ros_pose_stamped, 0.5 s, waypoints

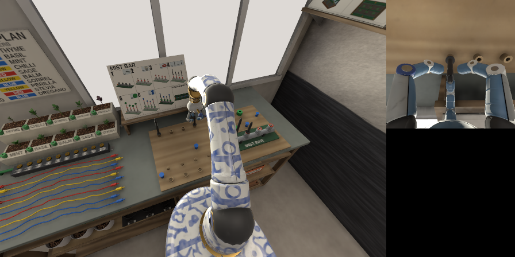R 641 -109 839, 0 1 -100, 51 86 0, 29, tips 0 -22 132, 19 11 133, -19 11 132. Base. Camera 14 125 1514, 62 -22 -75, -34 -94 0
pose: {position: {x: 0.6412, y: -0.1087, z: 0.8388}, orientation: {x: -0.263, y: -0.965, z: -0.002, w: 0.002}}
gripper: {position: 0.0286}
thumb: {thumb_x: 0.0000, thumb_y: -0.0224, thumb_z: 0.1324}
index: {index_x: 0.0192, index_y: 0.0113, index_z: 0.1326}
middle: {middle_x: -0.0194, middle_y: 0.0110, middle_z: 0.1323}
base: {forward: 0.0000, left: 0.0000, turn_left: 0.000}

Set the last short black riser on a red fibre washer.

pose: {position: {x: 0.6419, y: -0.1088, z: 0.8280}, orientation: {x: -0.263, y: -0.965, z: -0.003, w: 0.000}}
gripper: {position: 0.0156}
thumb: {thumb_x: 0.0000, thumb_y: -0.0155, thumb_z: 0.1323}
index: {index_x: 0.0125, index_y: 0.0075, index_z: 0.1326}
middle: {middle_x: -0.0133, middle_y: 0.0078, middle_z: 0.1324}
